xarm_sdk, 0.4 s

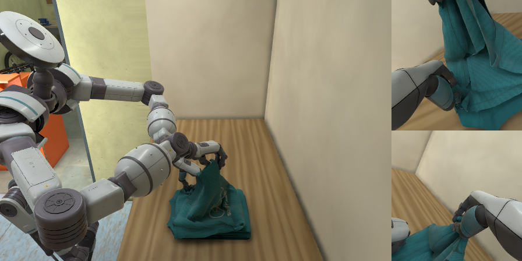R 774 -102 266, 31 17 -94, 82 44 35, 0, tips 23 52 151, 30 72 154, 6 68 152. L 666 4 62, 0 0 -100, -100 -1 0, 3, tips 23 -51 149, 30 -74 153, 6 -75 153. Base. Camera 709 -1120 994, -1 88 -48, 100 0 -1
right.set_servo_cartesian([774.0, -101.8, 265.6, 159.3, -0.1, 118.4])
right.set_gripper_position(0)
right.move_thumb(23.2, 52.3, 151.0)
right.move_index(30.5, 71.9, 153.7)
right.move_middle(5.9, 67.6, 151.9)
left.set_servo_cartesian([666.5, 3.8, 62.4, 179.8, 0.1, -89.7])
left.set_gripper_position(25)
left.move_thumb(23.0, -50.9, 148.7)
left.move_index(30.0, -74.2, 152.6)
left.move_middle(5.7, -75.3, 152.5)
base.move(0.0, 0.0, 0.0)

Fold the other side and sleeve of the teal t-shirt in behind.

right.set_servo_cartesian([773.9, -101.9, 265.6, 159.3, -0.1, 118.4])
right.move_thumb(25.4, 75.0, 140.6)
right.move_index(29.4, 54.0, 146.6)
right.move_middle(6.1, 64.1, 150.1)
left.set_servo_cartesian([666.4, 3.9, 63.6, 179.7, 0.2, -89.7])
left.set_gripper_position(0)
left.move_thumb(24.8, -68.0, 143.1)
left.move_index(29.5, -57.8, 147.2)
left.move_middle(6.3, -66.4, 150.3)
